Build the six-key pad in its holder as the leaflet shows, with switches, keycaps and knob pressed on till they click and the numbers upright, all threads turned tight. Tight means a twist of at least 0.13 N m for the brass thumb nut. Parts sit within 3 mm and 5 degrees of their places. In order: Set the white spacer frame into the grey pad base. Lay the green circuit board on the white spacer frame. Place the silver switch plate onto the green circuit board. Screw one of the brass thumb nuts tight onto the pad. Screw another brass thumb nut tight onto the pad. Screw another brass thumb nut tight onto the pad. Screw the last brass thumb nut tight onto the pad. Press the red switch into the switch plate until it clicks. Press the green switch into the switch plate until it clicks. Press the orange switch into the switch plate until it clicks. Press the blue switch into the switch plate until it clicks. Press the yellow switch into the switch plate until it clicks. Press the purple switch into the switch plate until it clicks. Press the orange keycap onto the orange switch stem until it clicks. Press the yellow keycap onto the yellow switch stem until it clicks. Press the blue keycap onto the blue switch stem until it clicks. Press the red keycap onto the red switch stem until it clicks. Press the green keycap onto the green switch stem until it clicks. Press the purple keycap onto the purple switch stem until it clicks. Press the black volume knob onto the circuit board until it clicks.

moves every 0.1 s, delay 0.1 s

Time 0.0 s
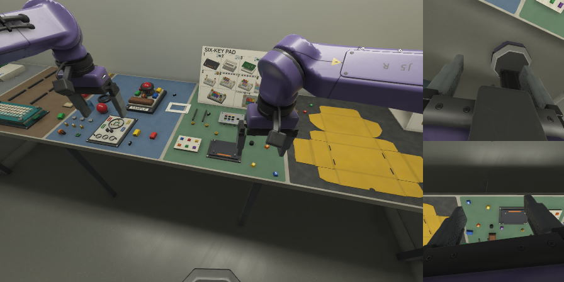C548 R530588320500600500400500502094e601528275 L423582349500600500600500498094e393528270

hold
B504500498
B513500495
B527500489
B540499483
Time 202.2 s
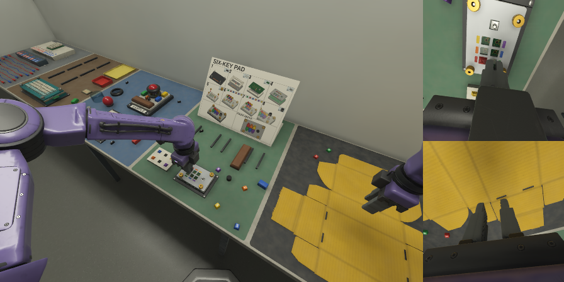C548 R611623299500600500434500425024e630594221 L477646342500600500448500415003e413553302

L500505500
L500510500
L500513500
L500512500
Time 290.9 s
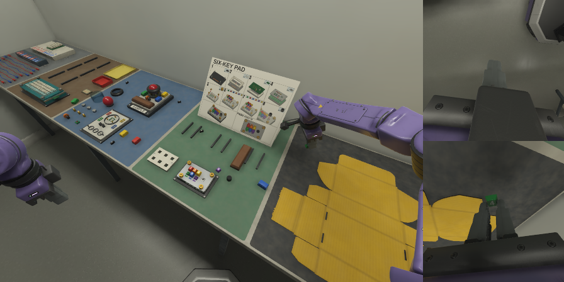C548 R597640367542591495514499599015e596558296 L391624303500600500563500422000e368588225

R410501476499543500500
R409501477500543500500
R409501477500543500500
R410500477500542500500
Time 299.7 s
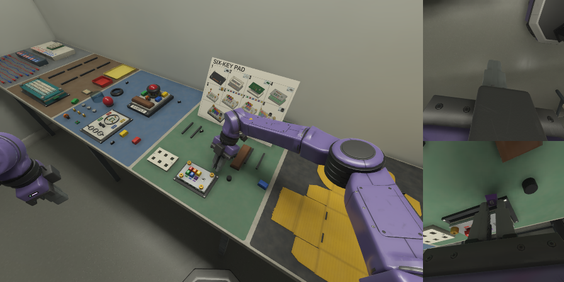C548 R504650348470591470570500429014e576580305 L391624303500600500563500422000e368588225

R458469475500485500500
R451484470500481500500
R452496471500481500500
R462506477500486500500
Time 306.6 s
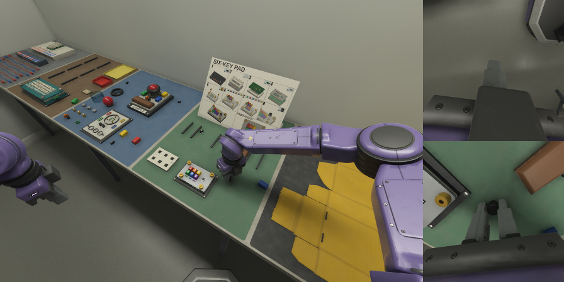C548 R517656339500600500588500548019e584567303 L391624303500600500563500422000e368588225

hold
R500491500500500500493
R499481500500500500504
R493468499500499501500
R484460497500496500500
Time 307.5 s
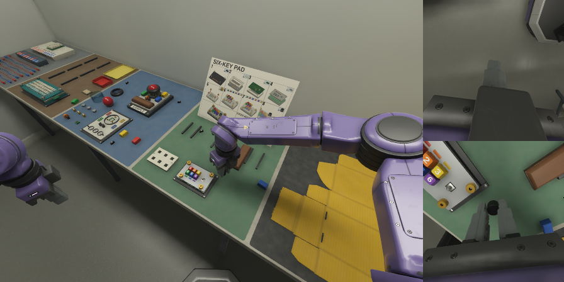C548 R506642338500600500576500565019e575560304 L391624303500600500563500422000e368588225

R456506493500471500500
R469511495
R483509497500493501500
hold
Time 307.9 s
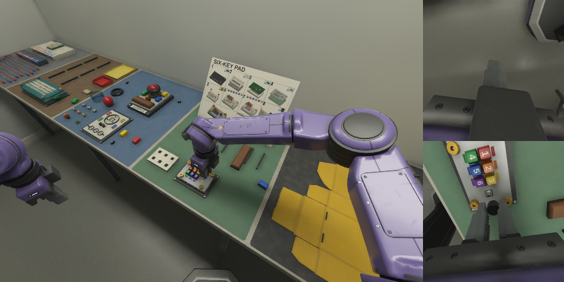C548 R492644336501600500553500585019e565562306 L391624303500600500563500422000e368588225

hold
hold
hold
R500505500
R500509501
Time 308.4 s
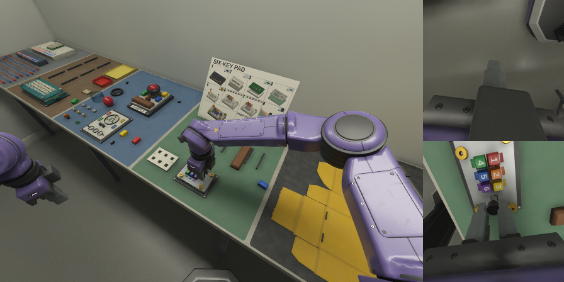C548 R491645336500600500552500585019e565562306 L391624303500600500563500422000e368588225

R500512501
R501512501
hold
R501504500501500500500
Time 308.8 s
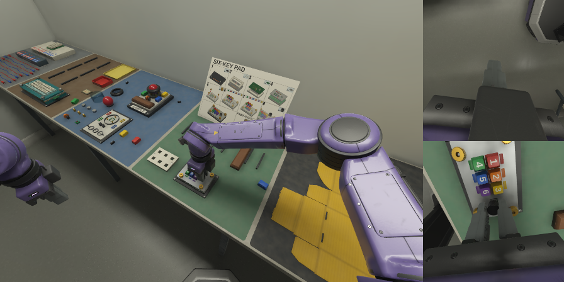C548 R491648336500600500552500585019e564564306 L391624303500600500563500422000e368588225

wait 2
R500500500
hold
R500501500
R500503500
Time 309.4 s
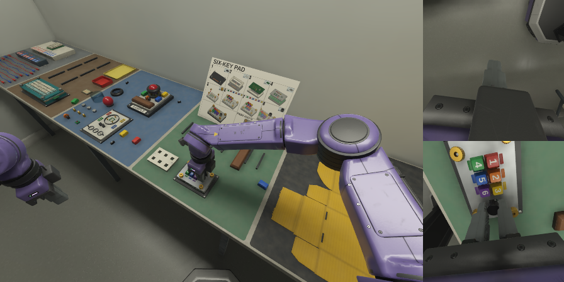C548 R491649336500600500552500585019e564564307 L391624303500600500563500422000e368588225

R500505500500500500510
R500505500500500500505
hold
hold
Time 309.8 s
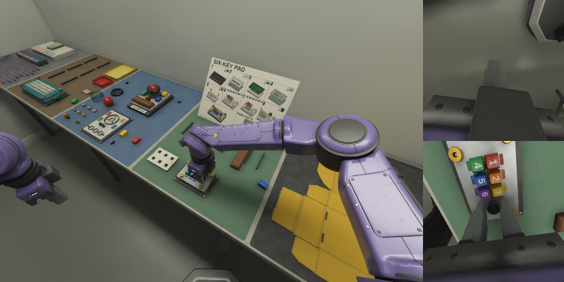C548 R491650336500600500552500585024e564565307 L391624303500600500563500422000e368588225

R500499499
R500494499
R500489500
R500489500
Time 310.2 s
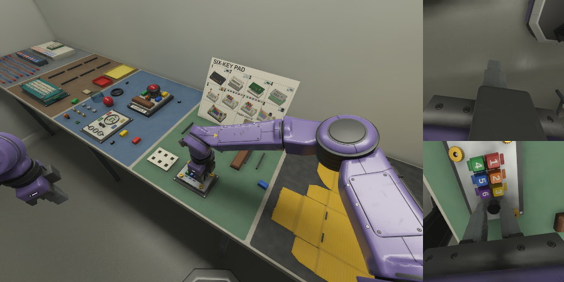C548 R491649336500600500552500585024e564565307 L391624303500600500563500422000e368588225

R500493500500500500476
R500498500
R500502500
R500508500
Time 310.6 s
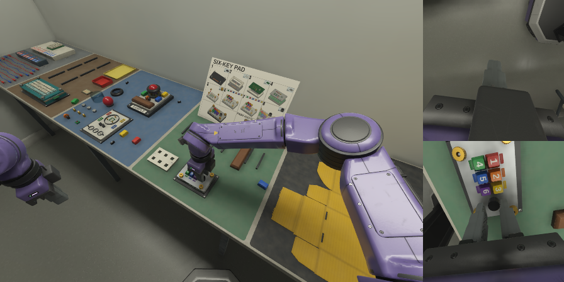C548 R491647336500600500552500585024e564564306 L391624303500600500563500422000e368588225

R501513500
R501514500
R501513500
R501514500
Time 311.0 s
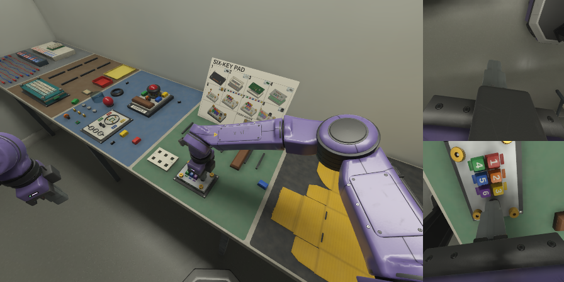C548 R491649337500600501552499585000e564565307 L391624304500600501563500422000e368588226

hold
hold
hold
R501504500 L500501502499500500540
R502495500499500500500
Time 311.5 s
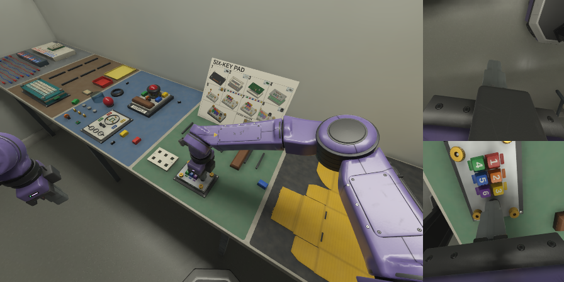C548 R491649337500600501552499585000e564565308 L391624304500600501563500422000e368588226

R506484500
R515473499
R531465497
R547464495500500500510
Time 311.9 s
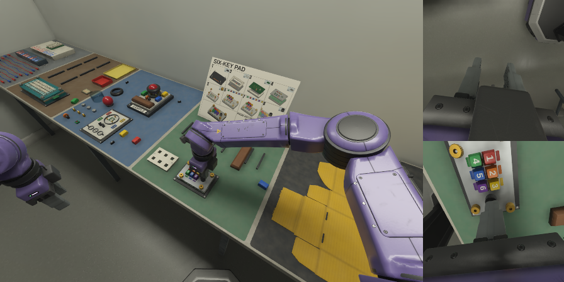C548 R495643336500600500552500585000e569561305 L391624303500600500563500422040e368588225

R560467495500500500506
R566470496500500500528 L500500501
R568473495
R567475494499500499534
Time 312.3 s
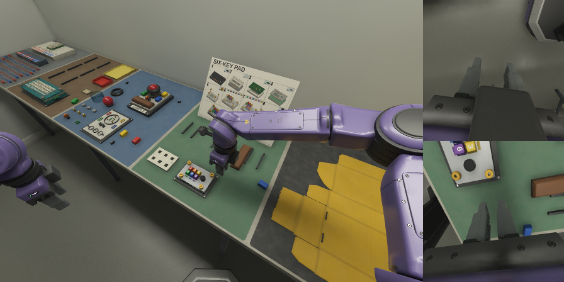C548 R514633335499600501552500585028e587554299 L391624303500600500563500422040e368588225

R564477494
R558479495499500499509
R548483496
R536487497
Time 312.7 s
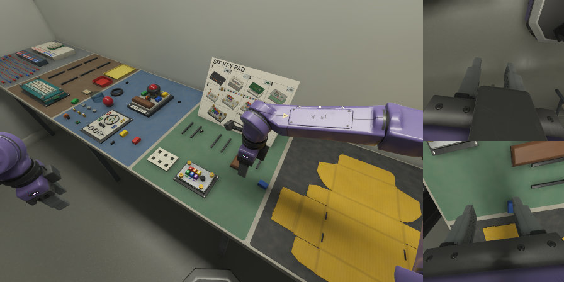C548 R531627333500600500552500585060e599551292 L391624303500600500563500422040e368588225

R523492498
hold
hold
R501500500500500500500 L500500500
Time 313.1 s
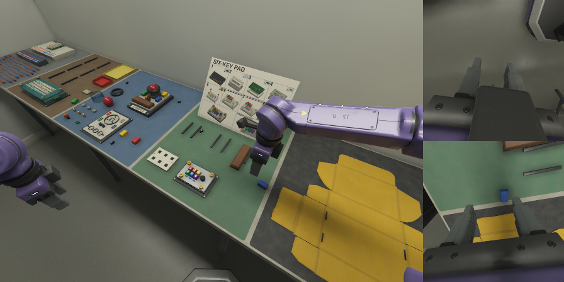C548 R538624333500600500552500585060e606549286 L391624303500600500563500422040e368588225

hold
hold
hold
hold
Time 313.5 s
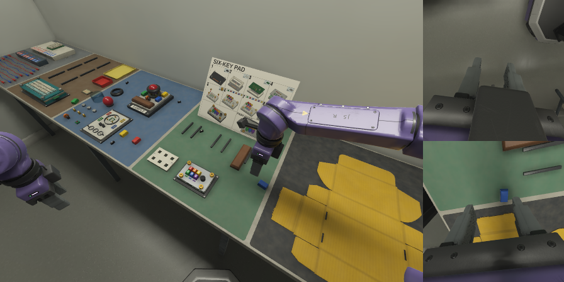C548 R538624333500600500552500585060e606549286 L391624303500600500563500422040e368588225

hold
hold
hold
hold
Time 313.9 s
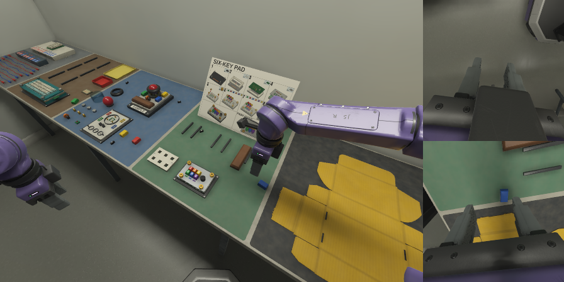C548 R538624333500600500552500585060e606549286 L391624303500600500563500422040e368588225

done
